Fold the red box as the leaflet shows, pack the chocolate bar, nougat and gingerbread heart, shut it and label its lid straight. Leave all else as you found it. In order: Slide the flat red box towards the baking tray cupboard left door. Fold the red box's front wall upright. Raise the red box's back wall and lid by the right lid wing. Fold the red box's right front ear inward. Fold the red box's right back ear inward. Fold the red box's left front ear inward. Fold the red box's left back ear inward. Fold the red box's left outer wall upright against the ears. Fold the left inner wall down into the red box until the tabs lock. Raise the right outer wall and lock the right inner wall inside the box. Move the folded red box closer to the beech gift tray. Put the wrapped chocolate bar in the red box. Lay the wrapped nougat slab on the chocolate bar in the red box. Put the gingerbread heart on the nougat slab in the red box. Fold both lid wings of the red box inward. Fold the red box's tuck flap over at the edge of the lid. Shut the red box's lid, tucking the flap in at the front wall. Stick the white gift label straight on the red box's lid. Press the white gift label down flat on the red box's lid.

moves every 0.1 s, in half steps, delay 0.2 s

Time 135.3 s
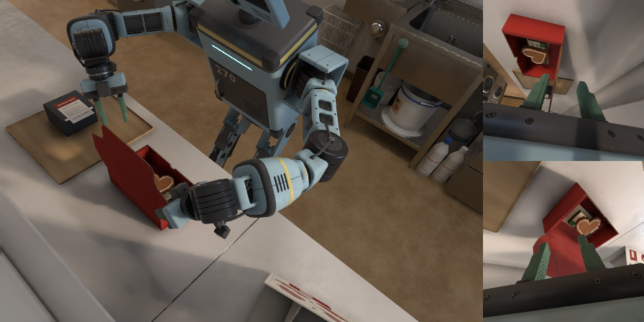C549 R431678430530586459591487539046e403661522 L481677359453579541432498427045e567646382

R467502436478452501500
R481514437484466501500
R490514452492480500500
R497506476496492502500
R500502494498498502500
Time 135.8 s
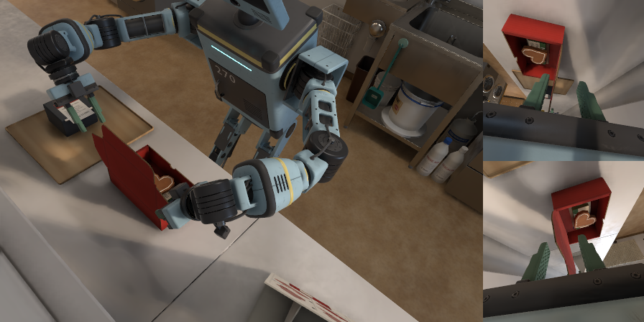C549 R421676419546579460568497573046e408661511 L481677359453579541432498427045e567646382

hold
hold
R508512494500502500496 L498512504500500498497
R515524489500502500489 L497524510502498498500
R527540483500502500500 L493540520502498498493
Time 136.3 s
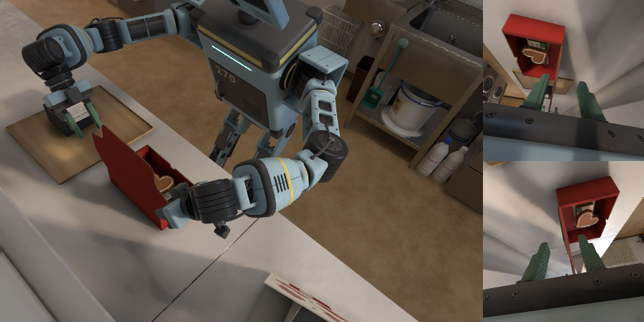C549 R421677416547579460565499576046e410662508 L481677359454579541432498427045e567646382

R533546480500504500465 L491546524502498498460
R523532485 L495530516502498500465
L498510506
L500500500500500500500
R500500502500504500500 L500500500500496500500
